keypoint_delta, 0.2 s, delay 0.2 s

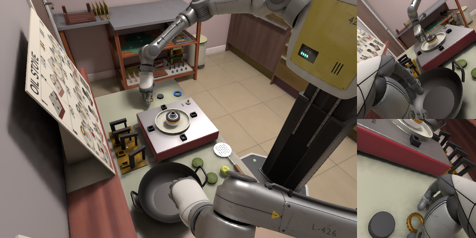R -138 696 859, 0 100 2, -8 2 -100, 28, tips 15 20 122, 17 81 122, 7 47 80, -11 44 71. L 28 541 246, -9 98 19, 42 20 -88, 26, tips 15 -30 134, 25 -71 135, 7 -72 135, -11 -43 71. Base. Camera 699, 1 69 72, 100 -1 0

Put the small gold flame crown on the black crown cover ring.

R500505502499500474503499528t502525494i505475492m500500496r500500497 L499500501502501496498499504t500500500i500500500m500500500r500500500 B500500500
